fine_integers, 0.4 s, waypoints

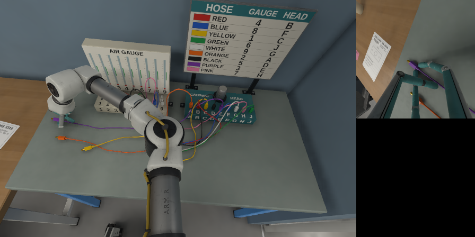R 608 307 16, 6 51 -86, -11 -85 -51, 43, tips 0 53 154, 13 8 199, -13 7 200. Base. Camera 236 -191 692, 54 -1 -84, 7 -100 6
60792,30666,1562,-25971,1624,-378,4264,0,5350,15403,1279,802,19924,-1270,712,19991,0,0,0

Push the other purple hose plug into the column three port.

60810,30643,1264,-25998,1622,-372,1833,0,5358,15391,-289,390,19673,452,206,19634,-8,-8,-1
